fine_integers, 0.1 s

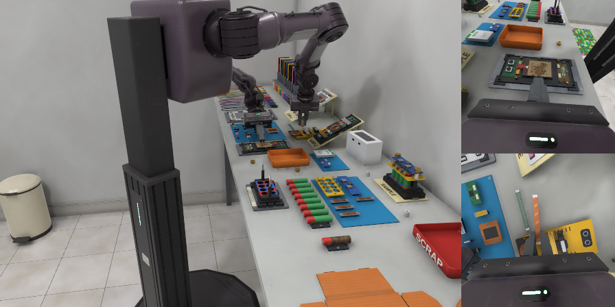R 596 5 900, 22 26 -94, 73 -69 -2, 10. L 389 32 874, -46 -71 -52, -84 55 0, 0. Base. Camera -562 -950 1391, 58 72 -39, 77 -64 -3
59616,474,89956,-27148,-11650,-4585,984,38917,3246,87370,10348,-19184,5835,0,0,0,0

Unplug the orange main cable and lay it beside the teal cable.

61545,2000,88484,-26115,-13234,-4888,0,37561,1712,86585,10198,-19070,5826,0,-1,-5,0
